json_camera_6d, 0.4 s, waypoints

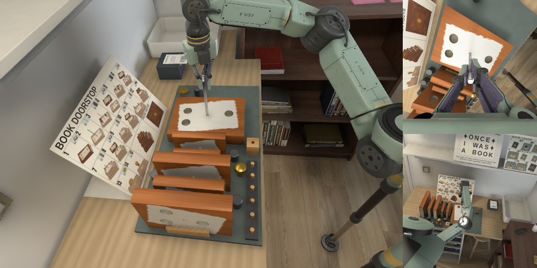R 7 -165 795, 10 65 76, 94 -31 14, 7. Base. Camera 1570, -10 -65 -76
{"arm": {"position": [0.007, -0.165, 0.795], "rotation": [-0.329, -0.697, 0.637, 0.939, -0.310, 0.145], "gripper": 0.007}, "base": [0.000, 0.000, 0.000]}

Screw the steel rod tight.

{"arm": {"position": [0.007, -0.165, 0.795], "rotation": [0.517, -0.685, 0.513, 0.851, 0.343, -0.398], "gripper": 0.000}, "base": [0.000, 0.000, 0.001]}
